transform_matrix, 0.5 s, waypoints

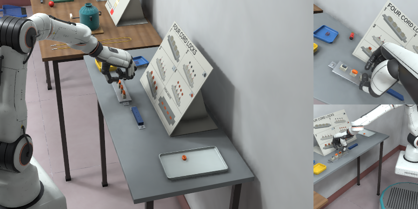R 631 269 54, 13 0 -99, 93 -33 13, 2, tips 24 49 154, 25 85 156, 9 62 105, -14 57 94, -30 55 84. Base. Camera -268 -1226 1077, 49 68 -55, 82 -58 1
matrix: 0.330 0.935 0.133 0.631 0.943 -0.332 -0.003 0.269 0.041 0.127 -0.991 0.054; gripper: 0.002; thumb: 0.024 0.049 0.154; index: 0.025 0.085 0.156; middle: 0.009 0.062 0.105; ring: -0.014 0.057 0.094; little: -0.030 0.055 0.084
base: 0.000 0.000 0.000

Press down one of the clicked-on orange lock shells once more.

matrix: 0.328 0.944 0.027 0.627 0.941 -0.329 0.078 0.256 0.082 0.000 -0.997 0.050; gripper: 0.003; thumb: 0.024 0.050 0.154; index: 0.025 0.084 0.156
